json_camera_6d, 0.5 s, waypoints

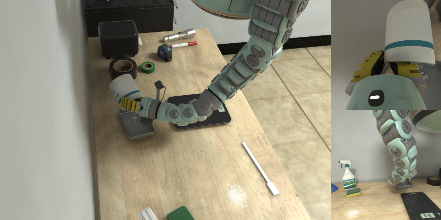R -137 -29 1105, -93 -25 27, 31 -14 94, 1. Camera 900, 4 -69 -72
{"arm": {"position": [-0.137, -0.029, 1.105], "rotation": [0.198, -0.957, -0.210, 0.309, -0.142, 0.941], "gripper": 0.001}}

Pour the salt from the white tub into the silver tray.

{"arm": {"position": [-0.129, -0.014, 1.094], "rotation": [0.236, -0.935, -0.266, 0.284, -0.196, 0.939], "gripper": 0.000}}
